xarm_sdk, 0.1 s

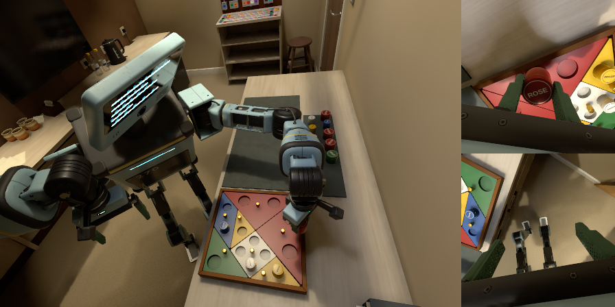R 413 -128 274, 0 0 -100, 0 -100 0, 110. L 599 304 114, 0 0 -100, 23 -97 0, 42. Base. Camera 829 62 767, -67 23 -70, 48 86 -17
right.set_servo_cartesian([413.0, -128.4, 273.8, 180.0, 0.0, -0.1])
right.set_gripper_position(850)
left.set_servo_cartesian([598.6, 304.0, 113.8, -179.9, -0.1, 13.3])
left.set_gripper_position(328)
base.move(0.0, 0.0, 0.0)

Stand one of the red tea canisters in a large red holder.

right.set_servo_cartesian([412.9, -128.4, 273.7, 180.0, 0.0, -0.1])
left.set_servo_cartesian([617.5, 261.9, 105.5, -179.9, -0.2, 12.9])
left.set_gripper_position(260)
base.move(0.0, -0.4, 0.0)
